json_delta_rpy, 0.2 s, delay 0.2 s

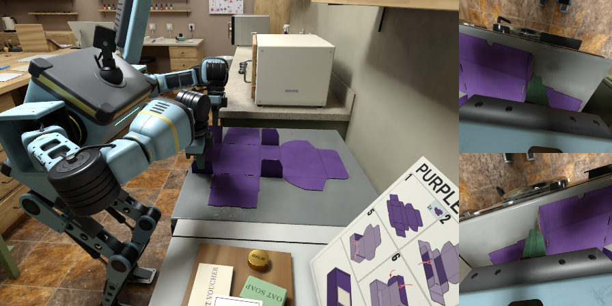R 471 -128 55, -1 24 -97, -7 97 24, 0. L 452 156 55, 2 -24 -97, -7 97 -24, 0. Base. Camera 683 -836 491, -15 87 -48, 98 17 0

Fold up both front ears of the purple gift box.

{"right": {"position": {"x": -1.5, "y": 21.4, "z": -10.7}, "rotation": {"roll": -0.4, "pitch": 0.0, "yaw": 0.0}}, "left": {"position": {"x": 1.6, "y": -21.1, "z": -11.5}, "rotation": {"roll": 0.2, "pitch": 0.2, "yaw": 0.0}}}
